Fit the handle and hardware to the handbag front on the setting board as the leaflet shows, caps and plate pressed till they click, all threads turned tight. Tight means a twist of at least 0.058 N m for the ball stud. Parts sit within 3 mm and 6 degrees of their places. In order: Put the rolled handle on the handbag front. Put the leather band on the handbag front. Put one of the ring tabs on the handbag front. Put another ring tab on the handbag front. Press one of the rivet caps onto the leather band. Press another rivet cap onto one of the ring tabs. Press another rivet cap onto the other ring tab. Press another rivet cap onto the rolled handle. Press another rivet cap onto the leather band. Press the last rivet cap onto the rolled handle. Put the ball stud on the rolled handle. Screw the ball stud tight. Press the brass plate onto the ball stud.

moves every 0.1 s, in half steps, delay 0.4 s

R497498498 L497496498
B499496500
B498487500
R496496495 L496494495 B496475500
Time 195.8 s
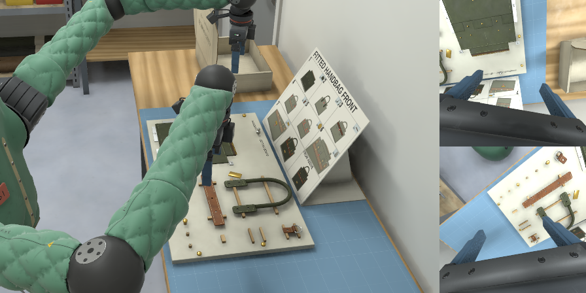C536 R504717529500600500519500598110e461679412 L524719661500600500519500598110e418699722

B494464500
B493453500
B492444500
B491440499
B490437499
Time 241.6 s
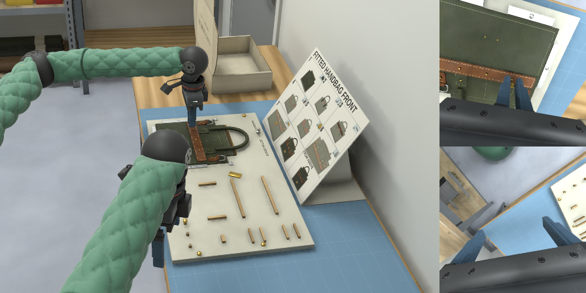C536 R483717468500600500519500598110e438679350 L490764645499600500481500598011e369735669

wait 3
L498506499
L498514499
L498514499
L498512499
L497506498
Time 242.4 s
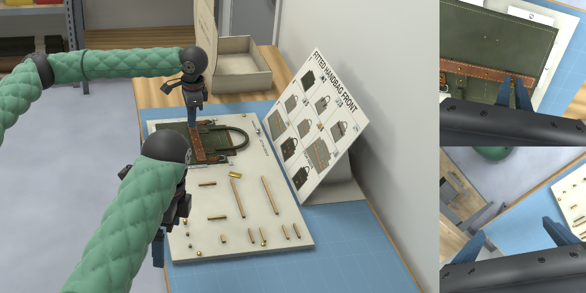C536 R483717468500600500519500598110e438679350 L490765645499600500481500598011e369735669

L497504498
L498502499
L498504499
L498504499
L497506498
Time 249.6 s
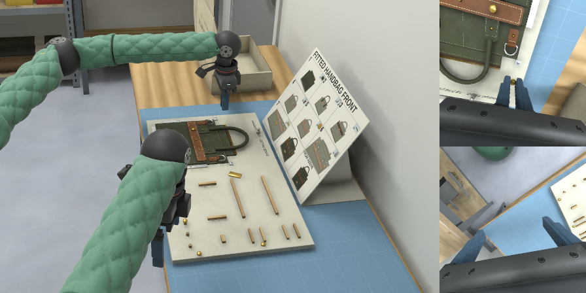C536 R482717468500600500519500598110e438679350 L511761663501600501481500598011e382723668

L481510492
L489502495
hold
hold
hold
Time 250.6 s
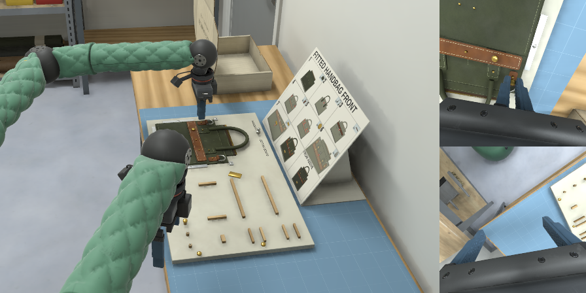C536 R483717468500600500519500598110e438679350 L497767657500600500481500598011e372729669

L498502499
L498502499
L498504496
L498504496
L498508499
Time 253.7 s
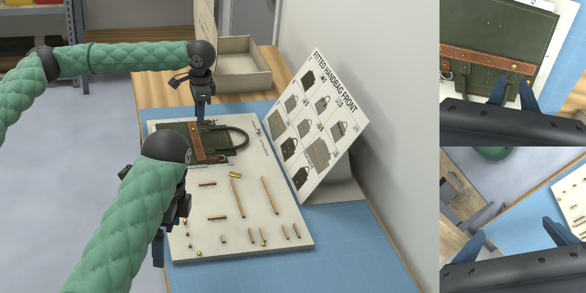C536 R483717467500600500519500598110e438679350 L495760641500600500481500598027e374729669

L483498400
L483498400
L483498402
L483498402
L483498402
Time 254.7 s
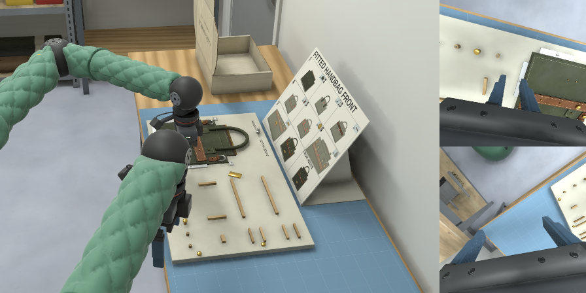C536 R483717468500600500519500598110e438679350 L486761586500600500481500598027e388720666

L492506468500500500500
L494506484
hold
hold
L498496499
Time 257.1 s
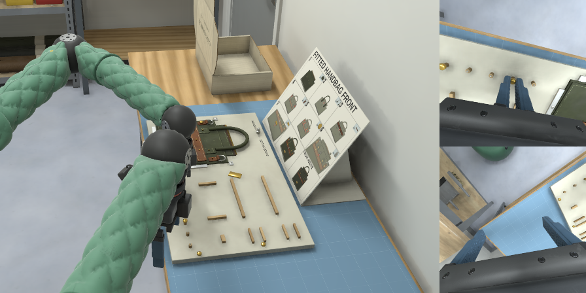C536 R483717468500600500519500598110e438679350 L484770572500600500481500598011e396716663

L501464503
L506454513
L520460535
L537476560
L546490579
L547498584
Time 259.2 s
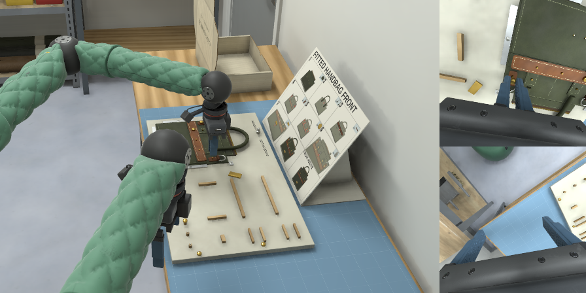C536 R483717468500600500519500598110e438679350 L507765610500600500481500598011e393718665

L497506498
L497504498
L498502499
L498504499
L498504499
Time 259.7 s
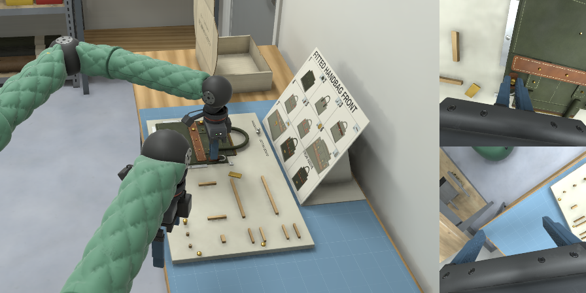C536 R483717468500600500519500598110e438679350 L507769610500600500481500598011e393719665

L498508499
L498510499
L498512499
hold
hold
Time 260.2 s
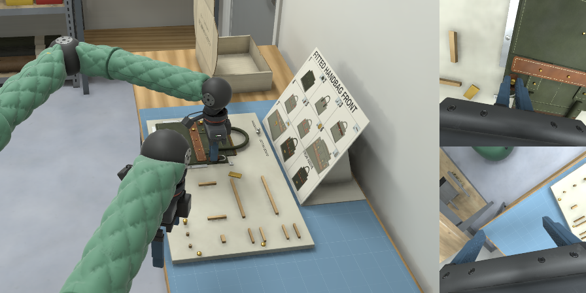C536 R482717467500600500519500598110e438679350 L507770610500600500481500598011e393719665

L498504499
L498498499e508492496
L498496499e508490496
hold
hold
hold
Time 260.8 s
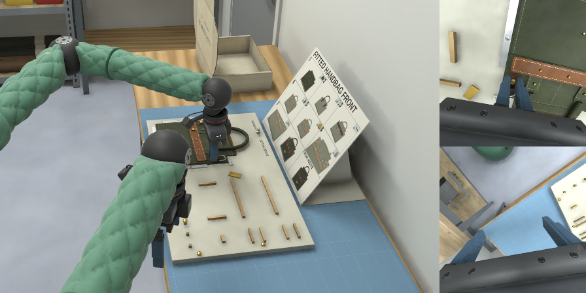C536 R483718468500600500519500598110e439679350 L507770610499600500481500598011e393718665

L498496499500500500516
hold
hold
hold
L497494498
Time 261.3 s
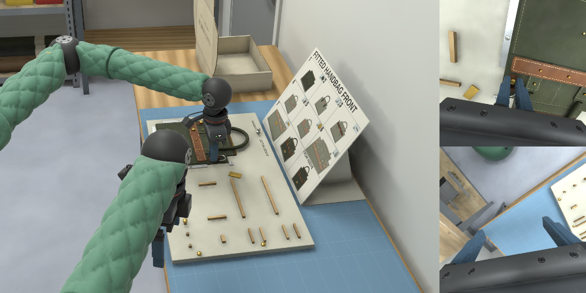C536 R483717468500600500519500598110e438679350 L507770610499600500481500598011e393718665

L497482498
L498468496
L494456487
L490450472
L484464441
L478480411
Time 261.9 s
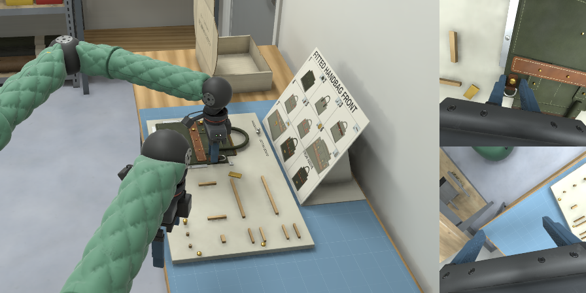C536 R483717468500600500519500598110e438679350 L507767610500600500481500598027e393718665

L473494396e540472483
L473498393
L472496397498500499500
L470498394
L472498397
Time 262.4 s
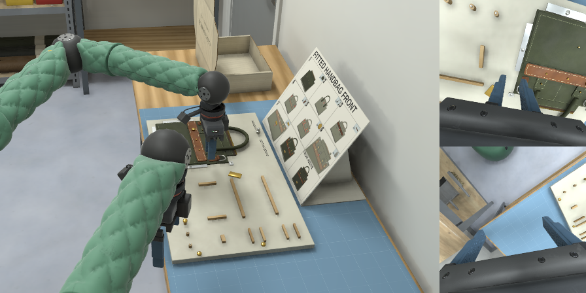C536 R483717467500600500519500598110e438679350 L503760595500600500481500598027e398714663

L475498397e559466469
L473500396e561462466
L472498397e564466461
L477502412e557474466
L480506432e547478469
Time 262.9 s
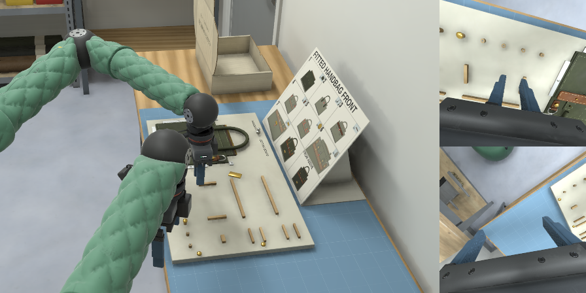C536 R483717468500600500519500598110e438679350 L496761567500600500481500598027e410707657

L486508452
L491508467
L493504481
hold
hold
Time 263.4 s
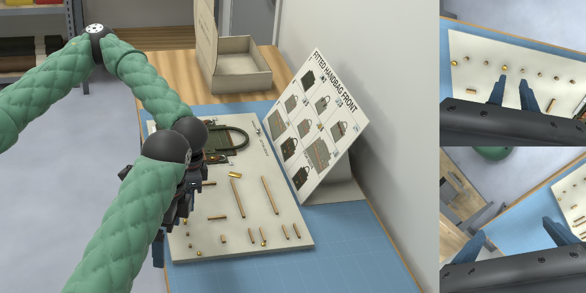C536 R483717468500600500519500598110e439679351 L490763543500600500481500598027e422700649

hold
L497506501
L497516501
L497520501
L497520501
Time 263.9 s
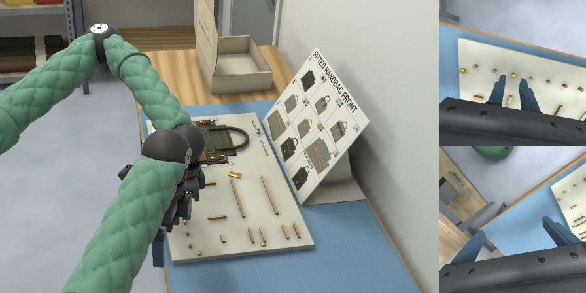C536 R483717468500600500519500598110e438679350 L489764541500600499481500598027e423699648

L498514499
L498508499
L498504499
hold
hold
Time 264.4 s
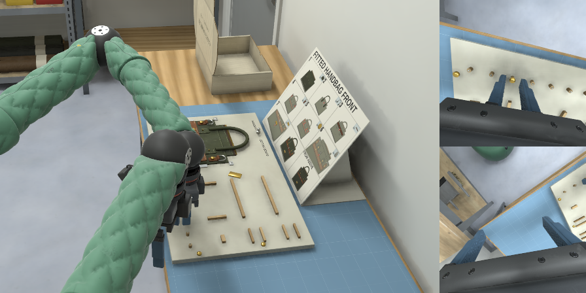C536 R483717468500600500519500598110e438679350 L489769541500600499481501598027e423701649

hold
L498496499501500498473
hold
hold
hold
L497490498
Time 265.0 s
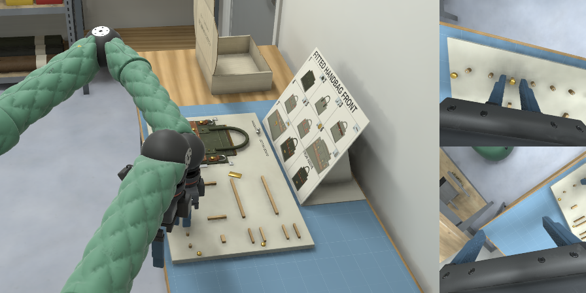C536 R483717468500600500519500598110e438679350 L489770542500600500481500598026e423702649

L497476498
L499462504
L502452516e492486502
L506458542
L511474574
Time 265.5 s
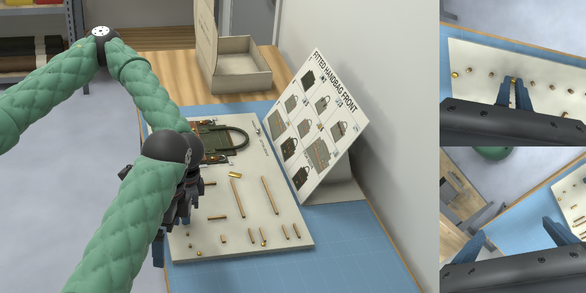C536 R483717468500600500519500598110e438679350 L489768542500600500481500598011e423701649

L513490595
L515496604
L516498602502500501500e455528525
L516498599e457524522
L515496596e462524518
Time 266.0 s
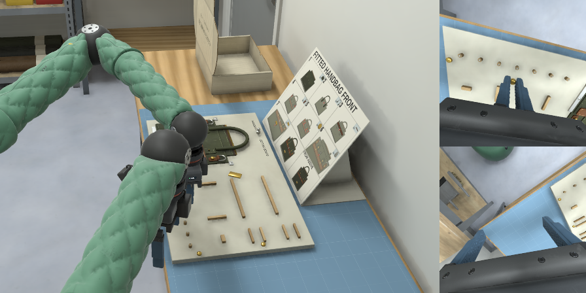C536 R483717468500600500519500598110e438679351 L492760556500600499481501598011e413705655

L516498602
L516498599
L516498599
L516498599
L516498602
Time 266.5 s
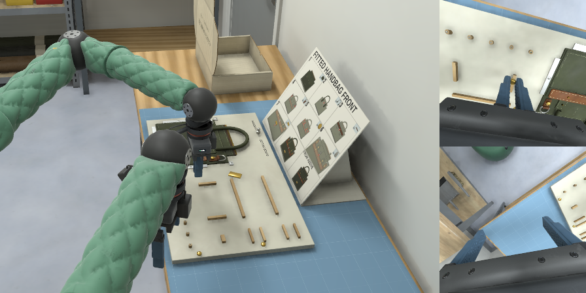C536 R483717467500600500519500598110e438679350 L497761584500600499481500598011e398713663

L514502591
L510510572
L507512550
L505512532
L502510518
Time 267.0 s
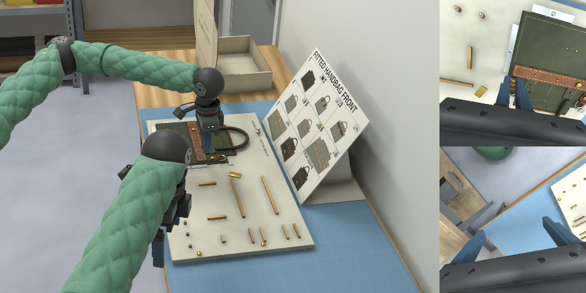C536 R483717468500600500519500598110e438679350 L502762612500600499481501598011e388720666

hold
L497496501
hold
hold
L499506497
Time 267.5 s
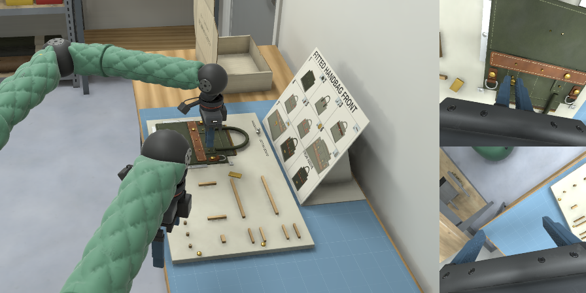C536 R483717468500600500519500598110e438679350 L504765620500600500481500598011e386721667

L501516496
L499516497
L498510499
L498506499
L497502498
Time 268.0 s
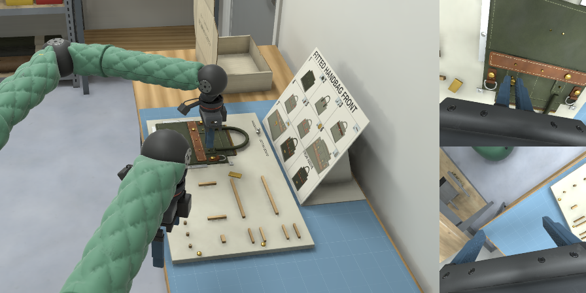C536 R483717468500600500519500598110e438679350 L504768620500600500481500598011e386721667

L497502498
L498504499
L498504499
L498508499
L498510499
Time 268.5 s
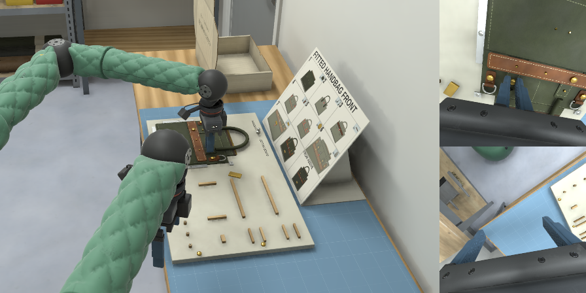C536 R483717468500600500519500598110e438679350 L504770620500600500481500598011e386722667

L498512499
hold
hold
L498504499
L498498499
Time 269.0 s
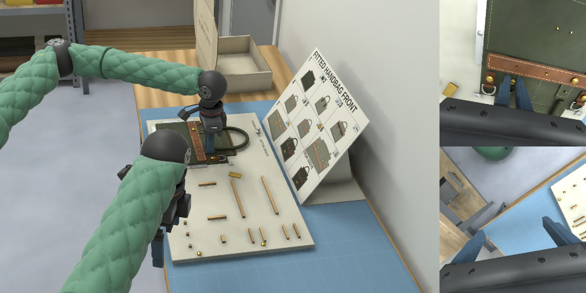C536 R482717467500600500519500598110e439679350 L504770620500600500481500598011e386722667

L498496499
hold
hold
hold
L498496499501500498511
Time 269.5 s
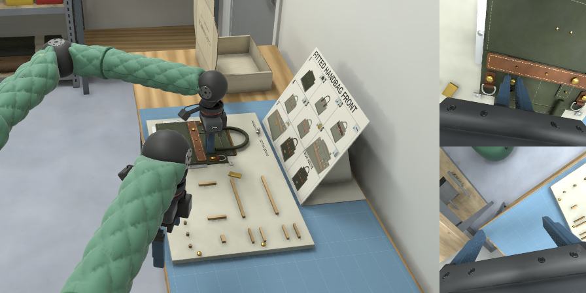C536 R483718468500600500519500598110e439679350 L504771620499600500481500598011e386722667

hold
L498496499500500500500
hold
L497494498
L497482498
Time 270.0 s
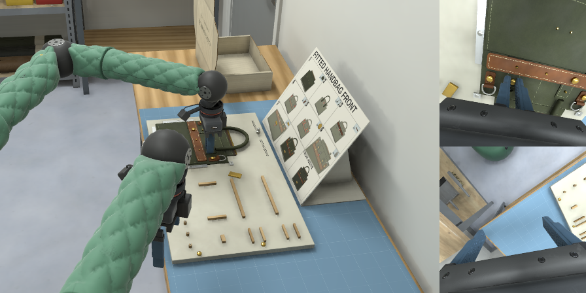C536 R483717468500600500519500598110e438679350 L504771620500600500481500598022e386722667

L498468496500498500500
L502456487500490500500
L508450474500480500500
Re508506510 L518460444500470500500e549466484
L528478415500462500500
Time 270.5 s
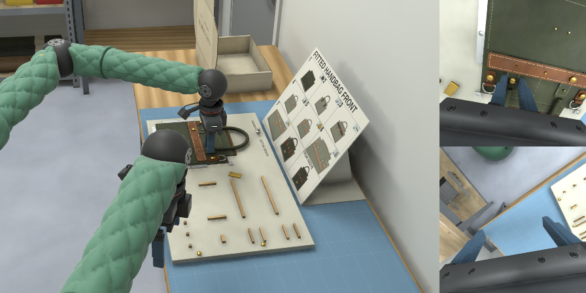C536 R483717468500600500519500598110e438679350 L504767620500600500480500598022e386721667

L534488398501456498500
L535496396500456500500
L534500398500458500500
L533498400500458500500e580454459
L533498400498458499500e580454455
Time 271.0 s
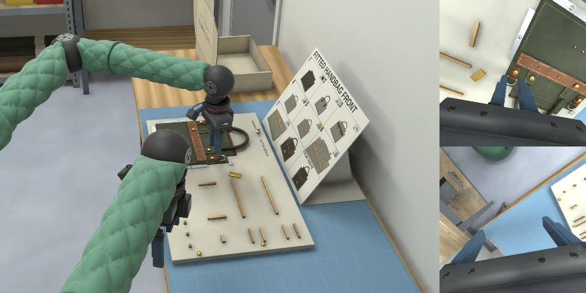C536 R483717467500600500519500598110e438679350 L511760601500600500450500586022e398713662

L533496400498458499500e580462452
L532498401500458500500e580464448
L534496402500458500500e582466442
L535496401499458497500e584468436
L532498401499460497500e580472433
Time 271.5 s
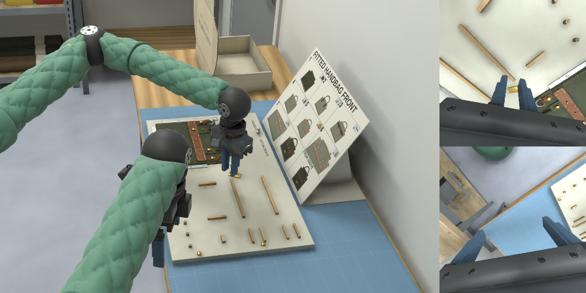C536 R483717468500600500519500598110e438679350 L520761576500600500422500563022e418702652

L533496400498460499500e577472431
L532496401500458500500e579476425
L532498401500458500500e575480423
L533502404498460499500e571484422
L526508417499462497500
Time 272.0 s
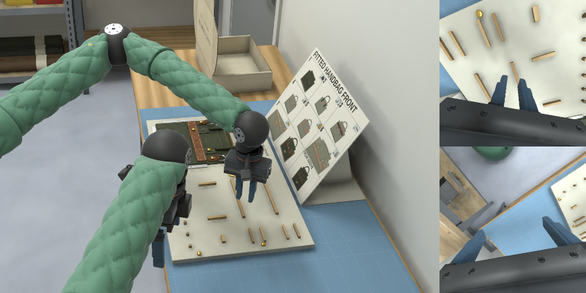C536 R483717468500600500519500598110e438679350 L531761546500600500403500524022e438693636

L518514440501468498500
L512518460500476500500
L508516474498486499500
L502508487498494499500
hold
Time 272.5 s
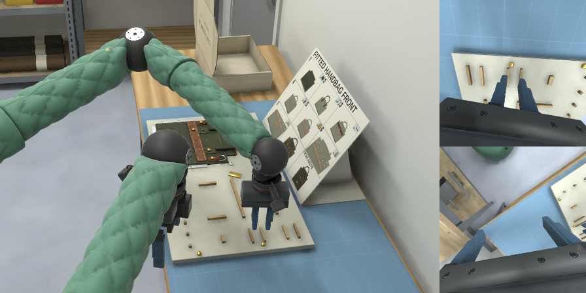C536 R483717467500600500519500598110e439679351 L538764525499600501401500489022e453688619

hold
L497504501501500498500
L497514501
L497520501
L497520501
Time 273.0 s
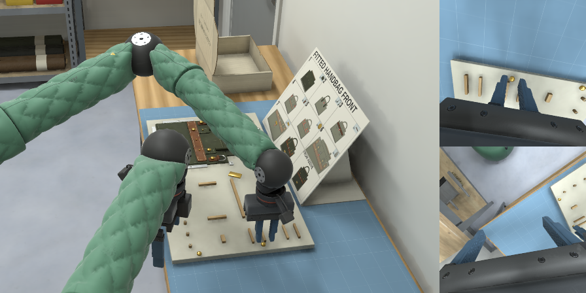C536 R483717468500600500519500598110e438679351 L539766523500600500401500485022e455689616

L498514499e511506488
L498506499
L497500498
hold
hold
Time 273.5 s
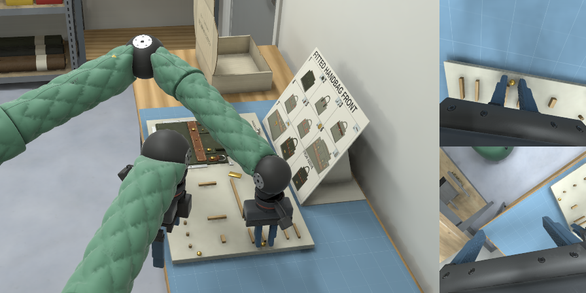C536 R483717468500600500519500598110e438679351 L539772523500600500401500485022e456691616

L498496499
L498496499500500500478
hold
hold
hold
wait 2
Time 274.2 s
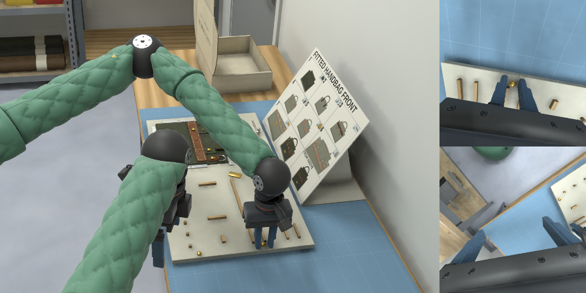C536 R483717468500600500519500598110e438679351 L539772523500600500401500485022e456690616

L498494499
L498482499
L496468499
L494452506500510500500
L489444517500520500500
L476454547500530500500e475500531
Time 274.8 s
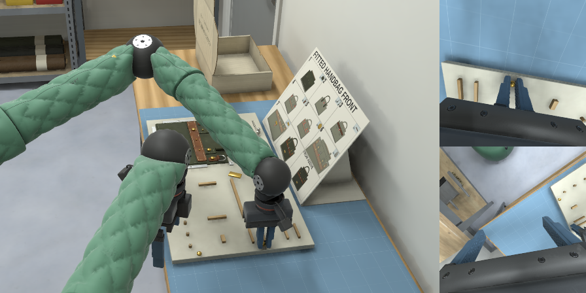C536 R483717468500600500519500598110e438679351 L539770523500600500401500485011e456690616

L462472578500538500500e457512553
L454488594500542500500e443520568
L453496596500542500500
L453498596502542501500
L454498594502542501500
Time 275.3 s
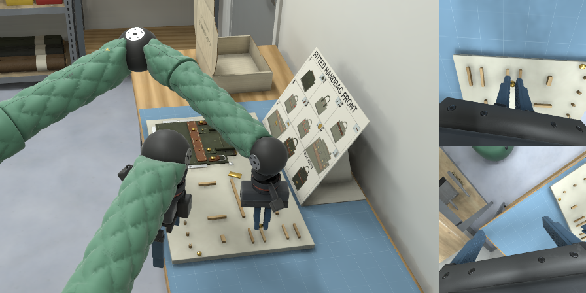C536 R483717468500600500519500598110e439679351 L533760536501600500401501510011e447689626

L454498594502542501500e436532556
L453498596500542500500e434532552
L452496598500542500500e430536552
L452498593502542501500e434538545
L453498596502542501500e431540543
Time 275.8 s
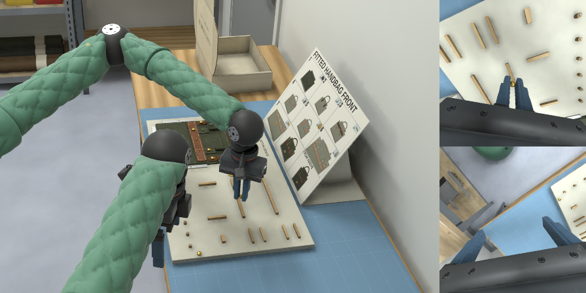C536 R483717467500600500519500598110e438679350 L522761560501600500411501545011e428698645

L454498594502542501500e431540538
L453498596500542500500e432544534
L453496596500542500500e432542530
L454498594502542501500
L455500590502540501500
